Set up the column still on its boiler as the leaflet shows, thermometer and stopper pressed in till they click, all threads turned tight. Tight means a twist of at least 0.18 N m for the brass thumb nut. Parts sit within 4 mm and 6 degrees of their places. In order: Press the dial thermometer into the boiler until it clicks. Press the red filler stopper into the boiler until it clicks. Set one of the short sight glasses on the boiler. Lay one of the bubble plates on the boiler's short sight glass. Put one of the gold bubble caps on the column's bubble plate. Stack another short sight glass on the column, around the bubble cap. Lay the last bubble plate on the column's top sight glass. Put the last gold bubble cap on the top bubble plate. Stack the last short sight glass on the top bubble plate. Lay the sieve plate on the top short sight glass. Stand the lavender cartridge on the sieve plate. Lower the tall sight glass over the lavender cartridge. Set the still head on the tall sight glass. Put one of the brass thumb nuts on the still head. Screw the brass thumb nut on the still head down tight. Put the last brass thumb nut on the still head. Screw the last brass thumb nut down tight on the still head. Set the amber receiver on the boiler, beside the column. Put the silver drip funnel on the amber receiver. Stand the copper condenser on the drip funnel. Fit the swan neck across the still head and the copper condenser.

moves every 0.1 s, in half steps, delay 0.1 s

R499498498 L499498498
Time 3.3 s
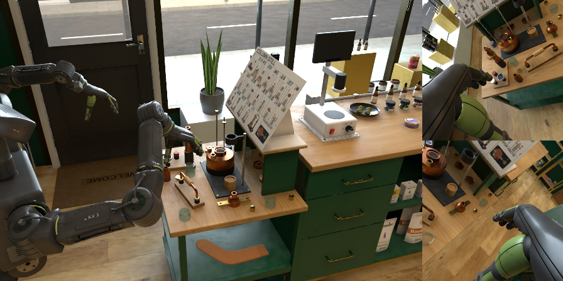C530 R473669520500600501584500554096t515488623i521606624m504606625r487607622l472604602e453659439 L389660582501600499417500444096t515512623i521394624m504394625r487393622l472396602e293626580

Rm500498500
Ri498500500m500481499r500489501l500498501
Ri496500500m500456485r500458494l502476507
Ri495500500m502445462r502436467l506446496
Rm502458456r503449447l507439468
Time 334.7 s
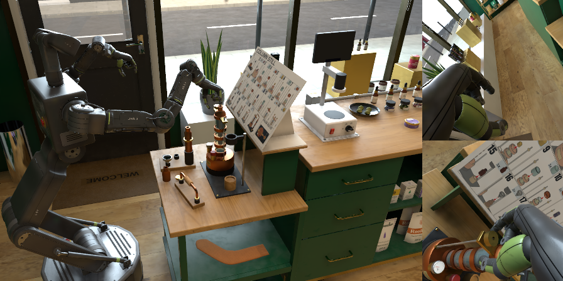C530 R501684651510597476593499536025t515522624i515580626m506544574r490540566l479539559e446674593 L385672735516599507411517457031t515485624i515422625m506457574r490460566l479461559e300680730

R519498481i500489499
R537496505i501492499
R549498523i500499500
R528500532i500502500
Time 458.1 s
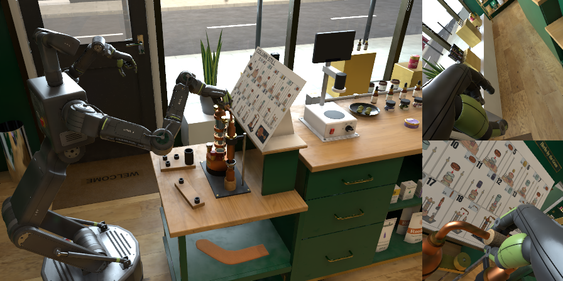C530 R514672619542591497591459501000t515542623i524553624m506551621r490543556l478542551e449680560 L385672735516598508411517457031t515485624i515422625m506457574r490460566l479461559e300679730

hold
Rt501506498i499496498m500497498
Rt500502500i500499500m500499500
Rt500499500i500501500m500501500
Rt500497500i500504500m500504500
Rt500495500i500506500m500506500
Rt500479500i500520500m500523502r500499502l500499501
Rt500472501i500525501m500531503r500498506l501498505
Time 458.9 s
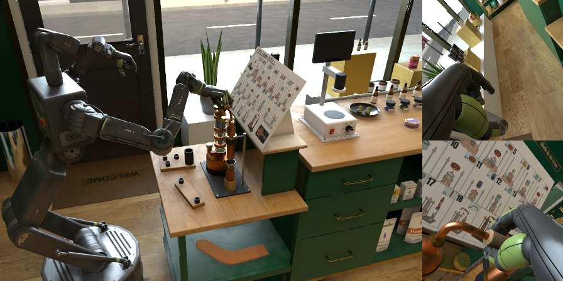C530 R514672619542591497591458501012t515534624i524562625m506560622r490543556l478542551e449680560 L385672735516598508411517457031t515485624i515422625m506457574r490460566l479461559e300679730

Rt500477501m500523503r500498504l500498504
Rt500488500m500510501r500498506l501498506
R499500498i500503500r500499505
Rl501500504
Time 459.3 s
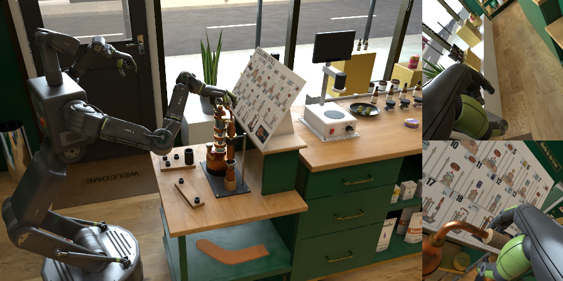C530 R514672619542591497591458501055t515512624i524582626m506582625r490540563l479539557e449680560 L385672735516598508411517457031t515485624i515422625m506457574r490460566l479461559e300679730

Rl500500502
Rt500498501i500503500m500502501r500500501
Rr500500501
Rt500499500i500502500m500502500
hold
R497494499
R493482500
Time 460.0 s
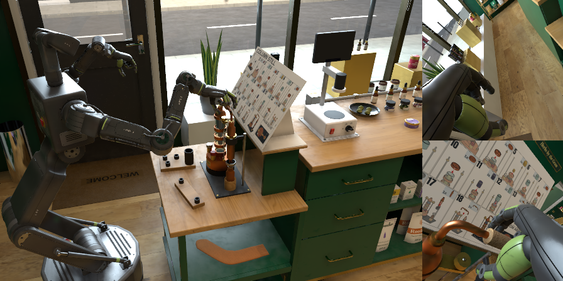C530 R514672619541591497591459501059t515510624i524584626m506584625r490540566l478539559e449680560 L385672735516598508411517457031t515485624i515422625m506457574r490460566l479461559e300679730

R487470499
R484462498
R486460500
R486458500
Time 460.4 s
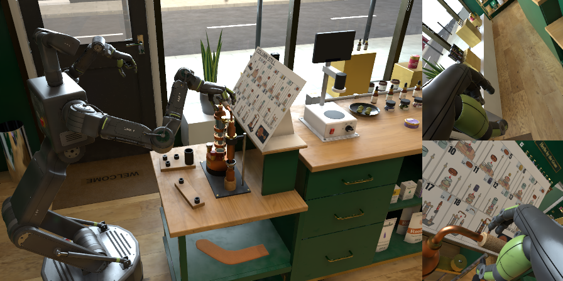C530 R513667620542591497591458501060t515510624i524584626m506584625r490540566l478539559e450678561 L385672735516599507411517457031t515485624i515422625m506457574r490460566l479461559e300679730

R485458495e506474506
R482458480498496501500
R478460459501488504500
R471470433501480509500
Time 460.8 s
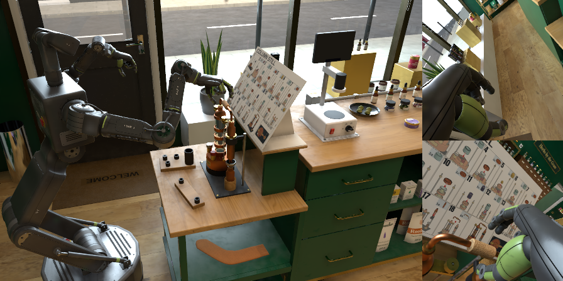C530 R509657617541591497591459503060t515510624i524584626m506584625r490540566l479539559e451672560 L385672735516599507411517457031t515485624i515422625m506457574r490460566l479461559e300679730

R463484414500472512500
R461492404500470512500
R461492404499470513500
R463492414499472513500
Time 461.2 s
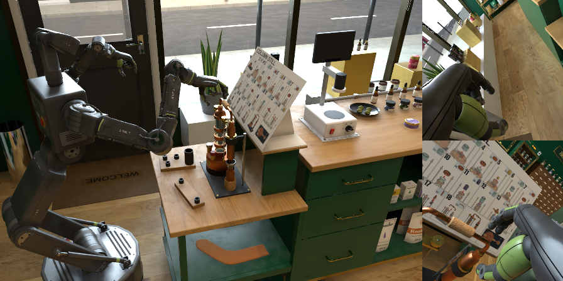C530 R501654600534594505592466522060t515510624i524584626m506585625r490540566l479539559e447673540 L385672734516598508411517457031t515485624i515422625m506457574r490460566l479461559e300679730

R468492425498474511500
R472494439497478509500
R479494454497484507500
R488496474
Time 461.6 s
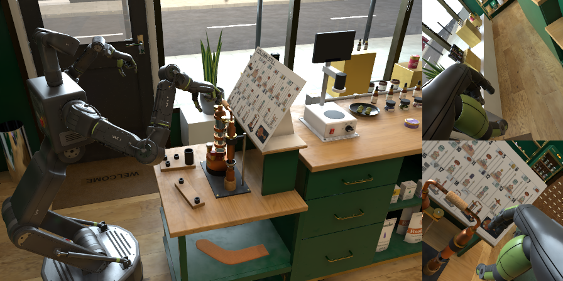C530 R494653585526596508588473539060t515510624i524584626m506585625r490540566l479539559e441672527 L385672734516599508411517457031t515485624i515422625m506457574r490460566l479461559e300679730

hold
R497498499
hold
hold
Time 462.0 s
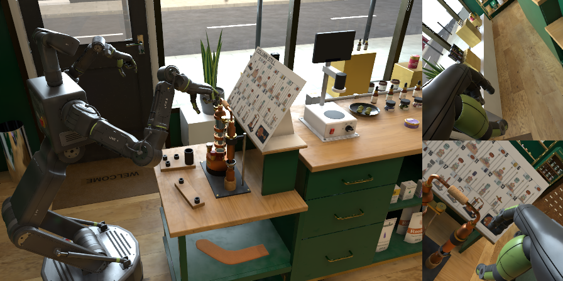C530 R494653583525597509588474540060t515510624i524584626m506585625r490540566l479539559e441672526 L385672735515599508411517457031t515485624i515422625m506457574r490460566l479461559e300679730

hold
R497496499
hold
hold
R497498499
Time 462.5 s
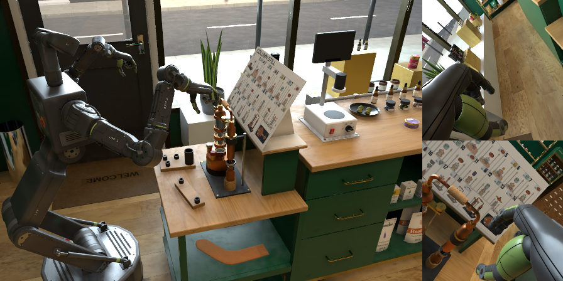C530 R493653583525597509588474540060t515510624i524584626m506585625r490540566l479539559e441672526 L385672734516598508411517457031t515485624i515422625m506457574r490460566l479461559e300679730

hold
hold
hold
hold
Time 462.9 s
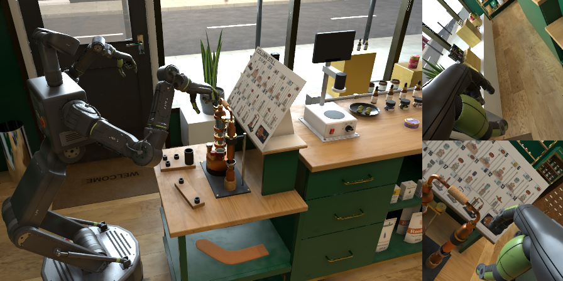C530 R493653583525597509588474540060t515510624i524584626m506585625r490540566l479539559e441672526 L385672734516599508411517457031t515485624i515422625m506457574r490460566l479461559e300679730

hold
hold
hold
hold
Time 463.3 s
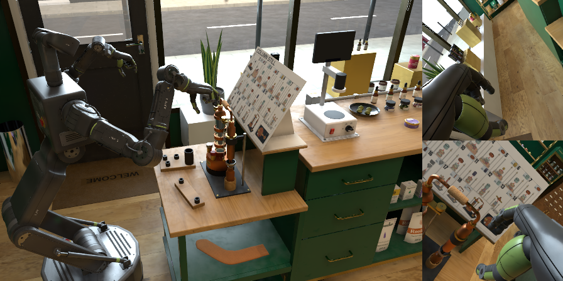C530 R493653583525597509588474540060t515510624i524584626m506585625r490540566l479539559e441672526 L385672734516599508411517457031t515485624i515422625m506457574r490460566l479461559e300679730

done
